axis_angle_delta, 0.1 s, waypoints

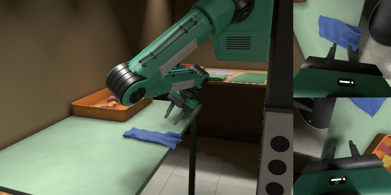R 361 -123 170, 0 11 -99, 85 53 6, 46. L 292 115 102, 48 0 -88, -87 8 -48, 37. Base. Camera -27 1189 489, 36 -90 -26, -93 -37 -1

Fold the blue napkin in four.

right position: 0.5 -0.5 0.3; rotation: -0.23 0.08 -0.97 4.6
left position: -3.2 0.2 -1.4; rotation: -0.24 -0.91 0.33 9.0; gripper: 3.8
base: 0.0 0.0 0.0
